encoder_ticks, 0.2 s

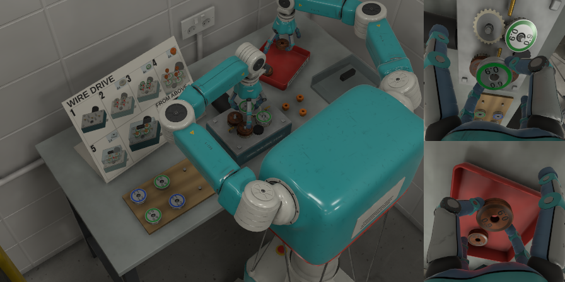R joints 75 56 -72 62 -89 83 29, 582 -385 59, 0 0 -100, -99 15 0, 43, tips 0 -27 122, 76 0 122, 0 29 122, -76 0 122. L joints 93 21 -68 93 -88 95 -38, 394 -23 150, 1 0 -100, -61 -79 0, 43, tips 0 27 122, 78 0 121, 0 -29 123, -75 0 122. Torso joints 407. Base. Camera -376 769 1453, 46 -38 -80, -66 -75 -1
2905,2683,1223,2751,1041,2995,2383,43,0,-27,122,76,0,122,0,29,122,-76,0,122,3108,2291,1274,3103,1047,3127,1615,43,0,27,122,78,0,121,0,-29,123,-75,0,122,407,0,0,2048

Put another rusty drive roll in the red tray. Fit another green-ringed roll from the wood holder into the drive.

2906,2684,1224,2753,1041,2995,2384,28,0,1,107,76,0,122,0,-10,98,-76,0,122,3123,2258,1269,3055,1044,3121,1774,28,0,-1,107,78,0,121,0,13,96,-76,0,122,408,0,0,2048
